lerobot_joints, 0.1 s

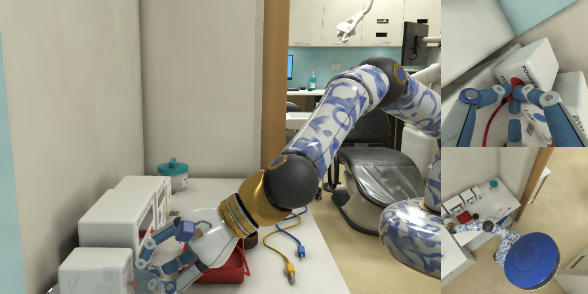R joints -42 61 25 61 90 -48 -23, 617 525 955, 80 15 -58, 44 -80 40, 5, tips 0 -13 146, 4 3 144, -12 7 146. Torso joints 527. Base. Camera 385 1070 1269, 21 -96 -20, -98 -22 0
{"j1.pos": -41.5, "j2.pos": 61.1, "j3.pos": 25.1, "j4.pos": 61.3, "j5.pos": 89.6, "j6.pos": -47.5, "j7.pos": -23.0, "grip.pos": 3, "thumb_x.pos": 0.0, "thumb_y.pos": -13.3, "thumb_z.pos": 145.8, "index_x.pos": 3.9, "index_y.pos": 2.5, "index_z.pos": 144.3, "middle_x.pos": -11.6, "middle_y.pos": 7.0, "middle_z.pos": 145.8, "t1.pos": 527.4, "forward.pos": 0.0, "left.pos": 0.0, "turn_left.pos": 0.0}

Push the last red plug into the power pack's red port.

{"j1.pos": -41.3, "j2.pos": 62.4, "j3.pos": 25.3, "j4.pos": 59.3, "j5.pos": 90.1, "j6.pos": -47.3, "j7.pos": -24.5, "grip.pos": 0, "thumb_x.pos": 0.0, "thumb_y.pos": 2.1, "thumb_z.pos": 137.4, "index_x.pos": -9.9, "index_y.pos": -5.4, "index_z.pos": 135.6, "middle_x.pos": 8.9, "middle_y.pos": -6.0, "middle_z.pos": 131.3, "t1.pos": 527.1, "forward.pos": 0.0, "left.pos": 0.0, "turn_left.pos": 0.0}
